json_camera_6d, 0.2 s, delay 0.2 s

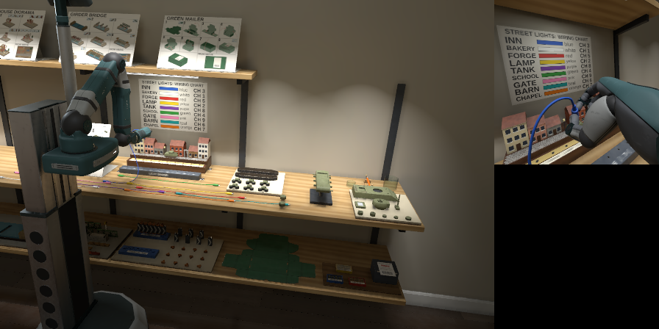R -562 -151 2055, -22 20 95, 82 -49 29, 2, tips 18 34 107, 19 57 108, 6 45 62. Base. Camera 822, 4 -94 -35
{"arm": {"position": [-0.562, -0.151, 2.055], "rotation": [-0.527, -0.848, 0.054, 0.820, -0.492, 0.292], "gripper": 0.002, "thumb": [0.018, 0.034, 0.107], "index": [0.019, 0.057, 0.108], "middle": [0.006, 0.045, 0.062]}, "base": [0.000, 0.000, 0.000]}

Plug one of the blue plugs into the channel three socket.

{"arm": {"position": [-0.572, -0.155, 2.053], "rotation": [-0.499, -0.866, 0.023, 0.829, -0.469, 0.303], "gripper": 0.000, "thumb": [0.019, 0.039, 0.104], "index": [0.019, 0.052, 0.105], "middle": [0.006, 0.045, 0.063]}, "base": [0.000, 0.000, 0.000]}
